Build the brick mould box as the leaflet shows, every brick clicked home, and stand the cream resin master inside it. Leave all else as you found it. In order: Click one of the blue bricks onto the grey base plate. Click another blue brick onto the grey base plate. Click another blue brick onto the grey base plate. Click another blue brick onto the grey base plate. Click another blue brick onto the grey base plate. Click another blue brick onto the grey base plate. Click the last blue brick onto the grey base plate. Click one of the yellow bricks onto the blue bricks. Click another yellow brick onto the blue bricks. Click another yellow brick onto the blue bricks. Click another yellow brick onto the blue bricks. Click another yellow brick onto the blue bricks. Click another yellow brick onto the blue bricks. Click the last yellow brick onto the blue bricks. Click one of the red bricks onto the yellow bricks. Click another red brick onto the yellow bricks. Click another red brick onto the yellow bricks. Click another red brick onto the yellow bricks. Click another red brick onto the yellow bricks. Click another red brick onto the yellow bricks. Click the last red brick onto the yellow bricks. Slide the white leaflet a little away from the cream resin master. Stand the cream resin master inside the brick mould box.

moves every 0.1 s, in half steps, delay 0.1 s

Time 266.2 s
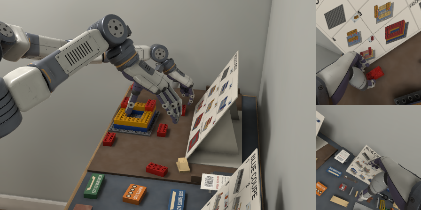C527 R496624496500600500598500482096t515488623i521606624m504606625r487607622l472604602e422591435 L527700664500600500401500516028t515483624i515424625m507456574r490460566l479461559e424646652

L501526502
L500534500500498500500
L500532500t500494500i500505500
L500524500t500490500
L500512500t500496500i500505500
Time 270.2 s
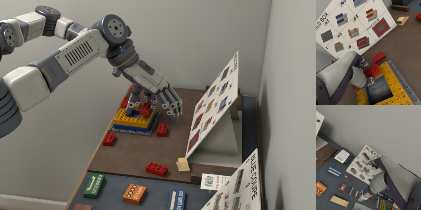C527 R496624496500600500598500482096t515488623i521606624m504606625r487607622l472604602e422591435 L491693635500600501402500521015t515474624i516433625m507455563r490457556l478458551e395622674

L507518505t501483496i502516495
L513512500t502479494i503520494
L510504500t502477493i503522493
L500504503
L495508504t503467487i504529487
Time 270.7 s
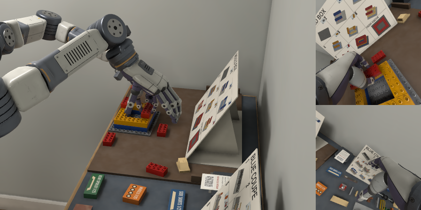C527 R496624496500600500598500482096t515488623i521606624m504606625r487607622l472604602e422591435 L492696636500600501402500521015t515475624i516434625m507455563r490457556l478458551e396626673

L496512501t503465486i505532486
L497520500500500500500t503465486i505533485
L499532498i505534485
L498538501
L498536501
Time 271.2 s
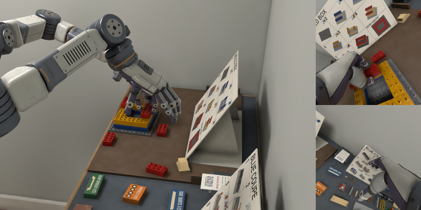C527 R495623496500600500598500482096t515488623i521606624m504606625r487607622l472604602e422591435 L492697636502600501402502521014t515474624i515434625m507455563r490457556l478458551e395626673

hold
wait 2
L498520501t503473491i505526490
L498512501t501491498i502509498
L498506501t500501500i499499500
L497496500t499503500i498497500
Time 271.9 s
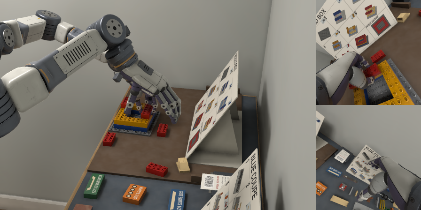C527 R496624496500600500598500482096t515488623i521606624m504606625r487607622l472604602e422591435 L492697636502600501402501520014t516474624i518434625m507455563r490457556l478458551e395626673

L497474500t499505500i498496500
L502454499t500502500i500498500m500501503r500501502l500501501
L510454490t500504500i500496500m500501505r500502504l500502504
L522470480500498500500m500500506r500501503l500501503
L535486467i500497500m499500506r500502506l501501505
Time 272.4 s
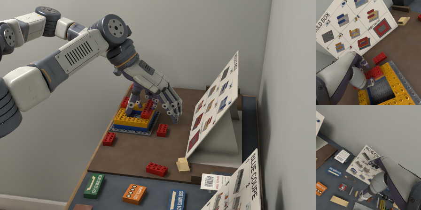C527 R496624496500600500598500482096t515488623i521606624m504606625r487607622l472604602e422591435 L492690635501600501402501521021t515479624i515429625m507456565r490458557l478459552e395623674

L546494461500496500500m499500506l501501504
L549500456m500501505r500500504l501501504e545568467
L547508457500498500500m500500502r500500502e548556464
L538536464498498501500m500500502r500500502l500500502e538554464
L527560473e526550469
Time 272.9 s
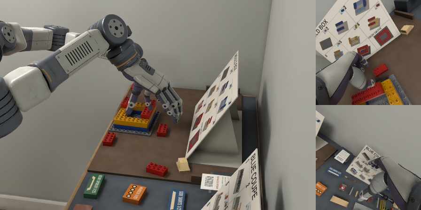C527 R496624496500600500598500482096t515488623i521606624m504606625r487607622l472604602e422591435 L503689626500600500402500518024t515481624i515426625m506457573r490459564l479461558e405638667

L513560487500498500500r500500502
L505538496
L500518500
hold
hold
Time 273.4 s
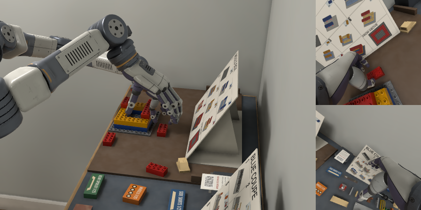C527 R496624496500600500598500482096t515488623i521606624m504606625r487607622l472604602e422591435 L507700622500600500401500517024t515481624i515426625m506457574r490459566l478461559e408646663

hold
hold
L501512502
L500526500
L500534500
L500534500t500496501i500505500
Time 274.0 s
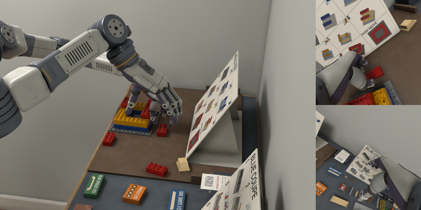C527 R496624496500600500598500482096t515488623i521606624m504606625r487607622l472604602e422591435 L507702622500600500401500517024t515481624i515426625m506457574r490459566l478461560e408647662

L500524500
L500512500t500496500i500505500
L500504500t500495500i500505500
Lt500495499i500505499
Lt502483496i502516496m500500498r500500498l500500498
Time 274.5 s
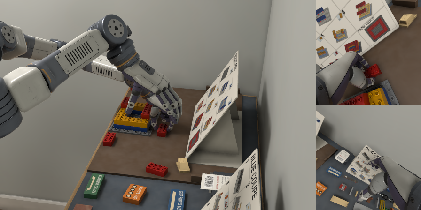C527 R496624496500600500598500482096t515488623i521606624m504606625r487607622l472604602e422591435 L507707622500600500401500517017t515477624i515431626m506457574r490459566l478461560e408649661

Lt503472490i504527489m500500497r500500497l501500497
Lt503470489i504529488m500500497
Lt503472490i505528489m500500497r500500497l501499497
Lt502474491i504525491m500500497r500500497
L500492500t502477493i502523492m500500497l500500498
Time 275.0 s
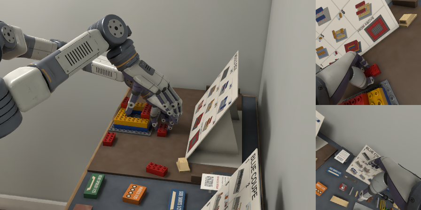C527 R496624496500600500598500482096t515488623i521606624m504606625r487607622l472604602e422591435 L507707622500600500401500517013t515473624i516433625m506457571r490460563l479461556e408649661

L500462500t504478493i499522492m500500497r500500497l500500498
L500428500t504481494i503520494m500500497l500500498
L500408500t503485496i503515496m500500497r500499497l500499498
L496410501t502488497i501513497m500500497r500499497l500499498
L479432509500502500500t501489497i501512497m500500497
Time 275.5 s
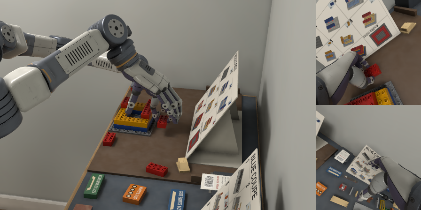C527 R496624496500600500598500482096t515488623i521606624m504606625r487607622l472604602e422591435 L507696622500600500401500517014t515474624i516433625m506456566r490459559l479460553e408645663

L456462522m500499498r499499498l500499498
L431480535500502500500
L416486542t501486497i502515496m500499499r499499499
L409490543498504501500t501484496i503517495r500499499
L407496541498504501500
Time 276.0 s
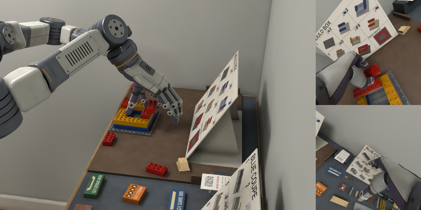C527 R496624496500600500598500482096t515488623i521606624m504606625r487607622l472604602e422591435 L494685628501600501402501518015t515474624i515433625m506456563r490458556l478458551e398628672

L409504540e457334501
L412508540500502500500t501483496r500499500e464370488
L426510536
L447510527498502501500t501482495i502518494
L471518515498502501500t501483495i502517495
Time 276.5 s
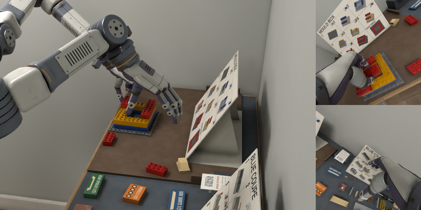C527 R496624496500600500598500482096t515488623i521606624m504606625r487607622l472604602e422591435 L472686638501600500402501521015t515474624i516433625m506455563r490457556l478458551e386591673

L491522505t501484496i502516496
L500518500i502515496
L502508499t501485496
Lt501486497i502514496
Lt501488497i502513497
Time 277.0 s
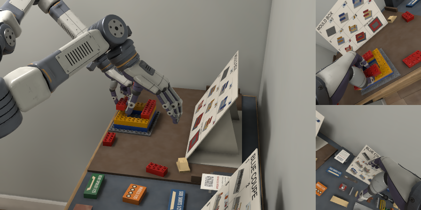C527 R496624496500600500598500482096t515488623i521606624m504606625r487607622l472604602e422591435 L468689640500600500402500521015t515474624i515433625m506455563r490457556l478458551e385591673

Lt501489497i502512497
L498504501i502511497
L496508501t500490497
L495514504500502500500t501488498i502512497
L498520504t501485496i501515496
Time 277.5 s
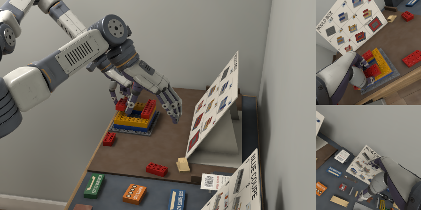C527 R496624496500600500598500482096t515488623i521606624m504606625r487607622l472604602e422591435 L468690640500600500402500521015t515474624i516433625m506455563r490457556l478458551e385591673

L499524506t502481495i502518494
L502524506
L507518505t502483495i503517495
L513508500t501484496i502515496
L510504500
